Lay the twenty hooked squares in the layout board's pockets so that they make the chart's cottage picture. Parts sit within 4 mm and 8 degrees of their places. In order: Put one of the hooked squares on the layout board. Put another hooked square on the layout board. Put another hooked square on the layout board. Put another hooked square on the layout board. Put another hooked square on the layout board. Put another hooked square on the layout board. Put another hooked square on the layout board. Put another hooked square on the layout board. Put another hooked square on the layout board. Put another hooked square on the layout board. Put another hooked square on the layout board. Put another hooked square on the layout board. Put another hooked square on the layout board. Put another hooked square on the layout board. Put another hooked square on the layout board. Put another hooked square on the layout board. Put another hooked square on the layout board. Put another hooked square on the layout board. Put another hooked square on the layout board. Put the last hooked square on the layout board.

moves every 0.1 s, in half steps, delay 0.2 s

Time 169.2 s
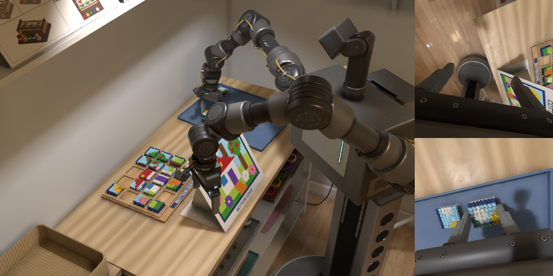C537 R494816705490598486418500557049e544703698 L494747501500600500455500589110e557654485

R438488401500498500500
R430490389
R427492382500496500500
R427492382
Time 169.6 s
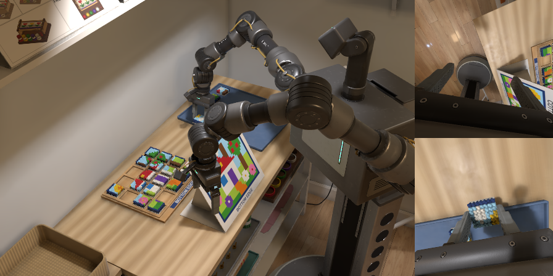C537 R484813689490598486417500556049e541705697 L494747501500600500455500589110e557654485

R426494380500496500500
R424496381
R424496381500498500500
R425496383500498500500
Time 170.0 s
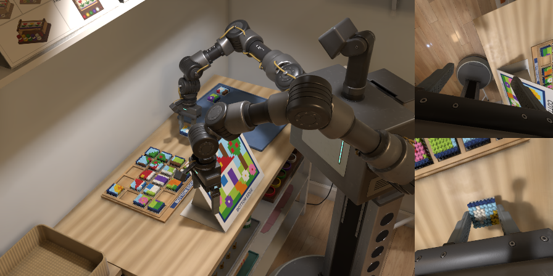C537 R470812667490598485416500554049e530712693 L494747501500600500455500589110e557654485

R427498382500496500500
R427500382
R426500380e413540418
R424500381500498500500e413532408
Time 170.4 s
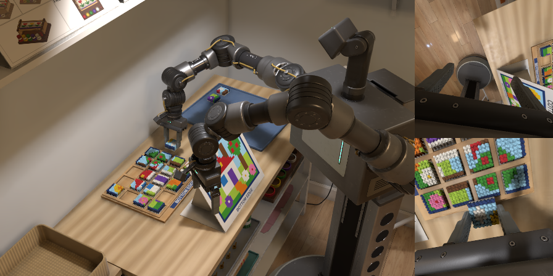C537 R454811641491598485415500552049e511725680 L494747501500600500455500589110e557654485

R424500381501496502500
R427502384
R427504382501498502500
R428506383500498500500
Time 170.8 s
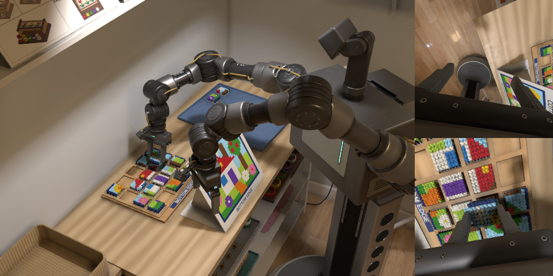C537 R441811621491598485414500551049e498730666 L494747501500600500455500589110e557654485

R429506387
R433506395501498502500
R443508410501498502500
R454510427
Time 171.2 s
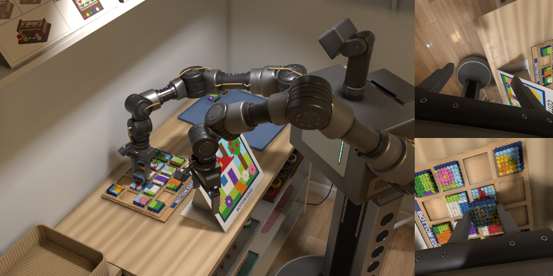C537 R427813599492598485413501550049e485733643 L494747501500600500455500589110e557654485

R466512448500498503500
R475512463
R489510483
R495504494
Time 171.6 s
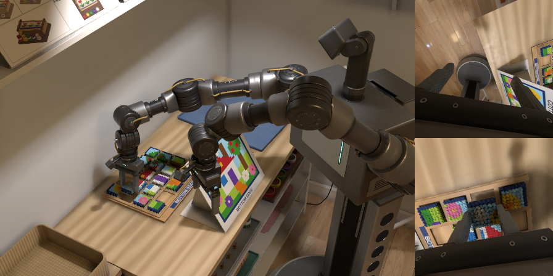C537 R419815585492599485413500549049e478733620 L494747501500600500455500589110e557654485

hold
R500500500
hold
R502508499
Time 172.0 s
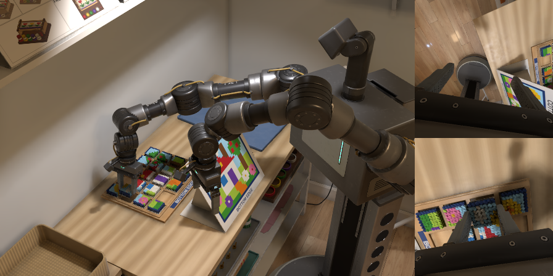C537 R417816584491598485413500548049e478733616 L494747501500600500455500589110e557654485

R500522500
R500530500
R499528498
R499520498
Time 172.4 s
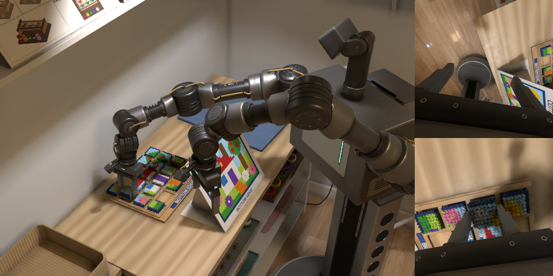C537 R417818584491598485413500548049e478734615 L494747501500600500455500589110e557654485

R500514500
R500508500500500500510
R500504500500500500504
hold
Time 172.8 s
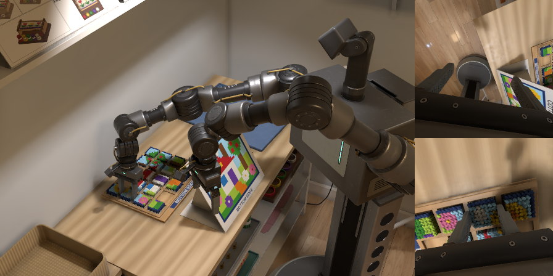C537 R417822584491598485413500548049e478736612 L494747501500600500455500589110e557654485

hold
hold
hold
R501496502
R500488500
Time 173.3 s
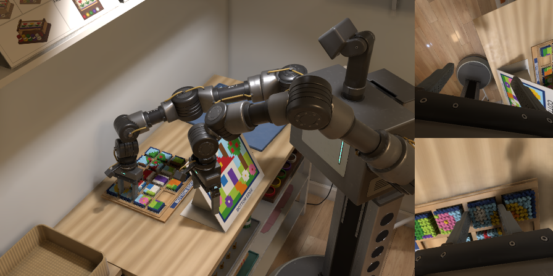C537 R417823583491598485413500548053e479737611 L494747501500600500455500589110e557654485

R500476500
R500460500
R508458507500508497500
R517466517498522494500
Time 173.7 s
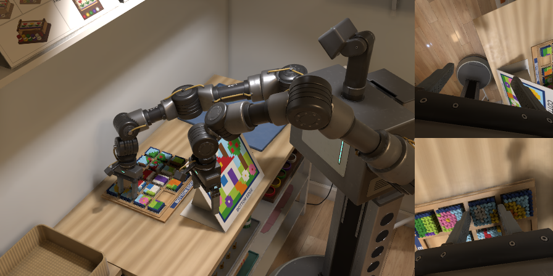C537 R417820584491598485413500548053e478736613 L494747501500600500455500589110e557654485

R529478533498540491512
R537484545496554488500
R547488555494566487500e519496593
R556490566495578484500e522480600
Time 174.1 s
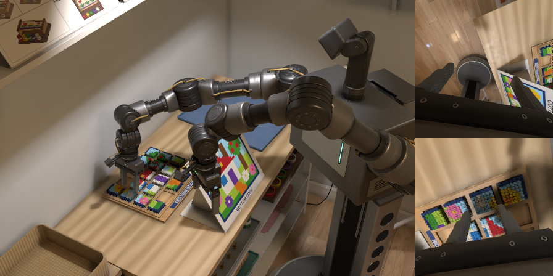C537 R421813588492599485423503563053e479733621 L494747501500600500455500589110e557654485

R564494569495586481500e528470601
R566494572496590480500e529462593
R564494572496590480500e534468586
R564496572496590480500
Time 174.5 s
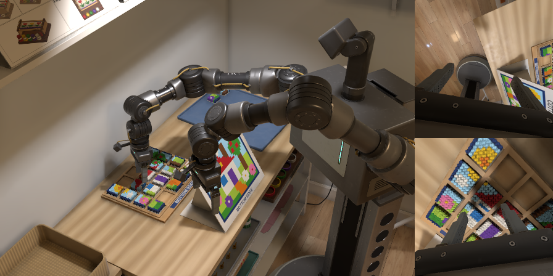C537 R431812600495599485466512593065e483731640 L494747501500600500455500589110e557654485

R564498572496590480500
R564498572498590481500
R562496570500588482500
R564496572502590480500
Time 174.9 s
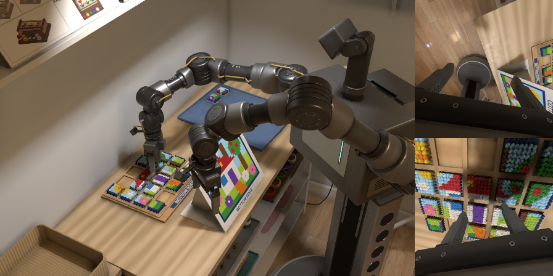C537 R444811614499599485526515595065e491727657 L494747501500600500455500589110e557654485

R562498570502590480500
R562500573502590480500
R561500572502590480500
R564498572502590480500
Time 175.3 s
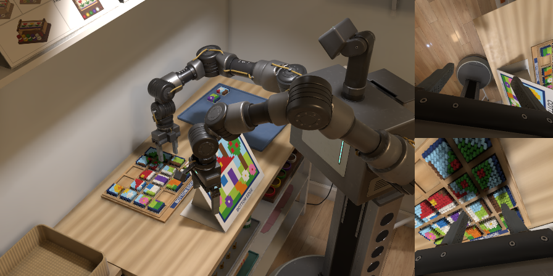C537 R456811628502599486577508563065e500726670 L494747501500600500455500589110e557654485

R564498572505590481500
R564500572505588481500
R562500570508588481500
R562500570508588481500
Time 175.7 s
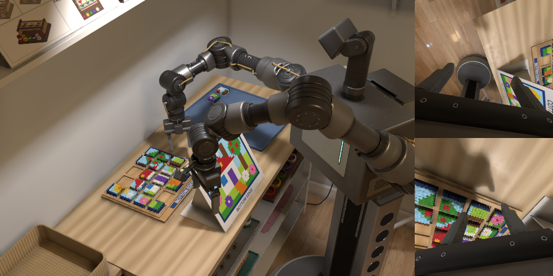C537 R468811642506599485600495509065e511723681 L494747501500600500455500589110e557654485

R564500572508590481500
R562502573508590481500
R562502573509588482500
R564502572510588481500
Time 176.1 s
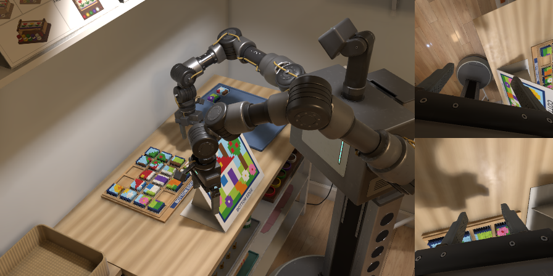C537 R480811656510598485586484451065e522718689 L494747501500600500455500589110e557654485

R562502570510588481500
R562504570512588480500e545478520
R561506572513588481500e546482519
R561506569515588483500
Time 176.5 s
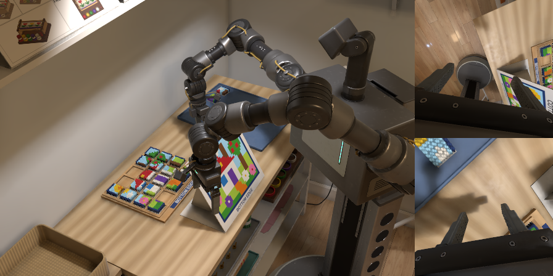C537 R492812670513598485540481411065e532712694 L494747501500600500455500589110e557654485

R562508570515586483500
R560508567515582483500
R552508561513574484500
R543510550511562486500
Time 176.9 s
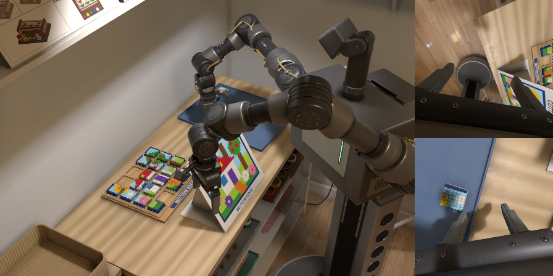C537 R504813684516598486482489402065e540708697 L494747501500600500455500589110e557654485

R534512539510548490500
R526514528508534494500
R515512519505522496500
R508506509
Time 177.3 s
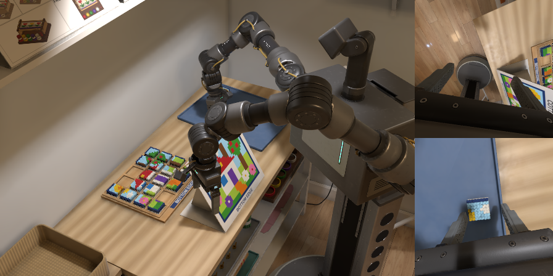C537 R512815693519597485445498416065e544706698 L494747501500600500455500589110e557654485

hold
hold
R502514499500500500500
R502528499
R499534498
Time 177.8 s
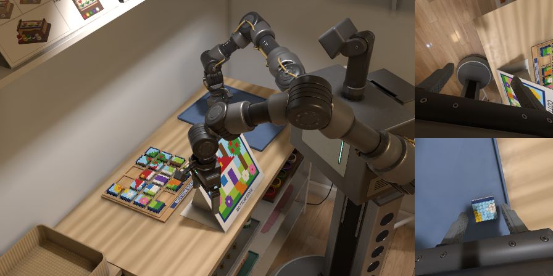C537 R513817695519597485439500420065e545706698 L494747501500600500455500589110e557654485

R500530500
R500522500
R502514499500500500460
R500506500500500500460
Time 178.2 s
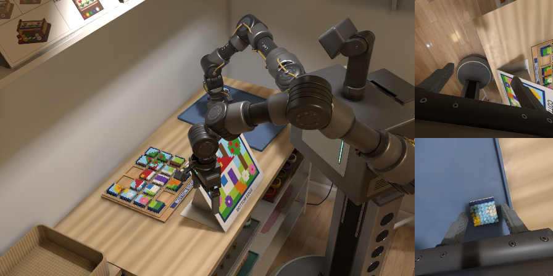C537 R513822695519597485439500421065e542709697 L494747501500600500455500589110e557654485

R500502500500500500460
R500500500501500502460
R500498500501500502490
R500494500500500500490
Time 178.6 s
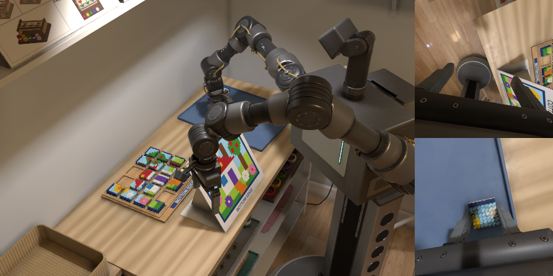C537 R513824695520597485439500421049e541710697 L494747501500600500455500589110e557654485

R500484500500500500490
R500468500
R497456497500498500500e528486509
R486458486497486503500
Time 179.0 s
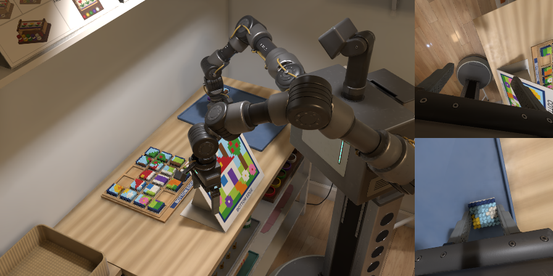C537 R513823695519597485439500421049e541709697 L494747501500600500455500589110e557654485

R469468471495472507500
R449478454496454511500
R434484441496442514500
R419488429494428518500
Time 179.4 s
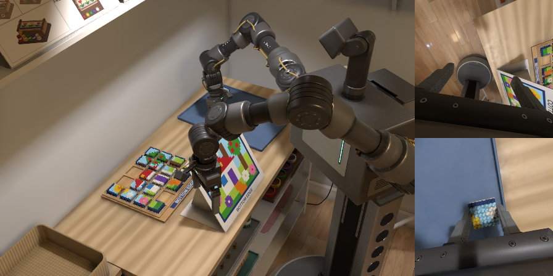C537 R510815693518597486446498416049e544707698 L494747501500600500455500589110e557654485

R410490421495418519500
R405492415496412521500
R404492413498410520500
R402494414500412518500
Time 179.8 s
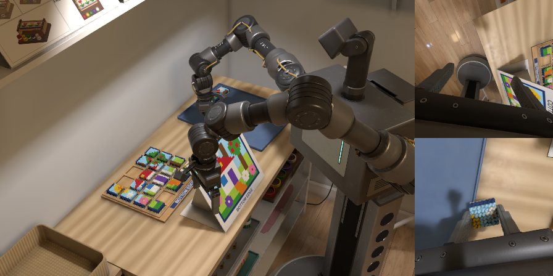C537 R496813680513599490489491401049e537709696 L494747501500600500455500589110e557654485

R404496416503412516500
R403498416504412515500
R403498416504410515500
R402498415506410513500
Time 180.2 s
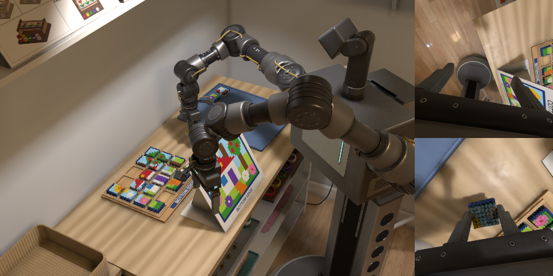C537 R477811663505600495548493413049e524717690 L494747501500600500455500589110e557654485

R403498416509412514500e418528430
R402500415510412512500
R403500416512412511500
R405502415515410509500e423506408
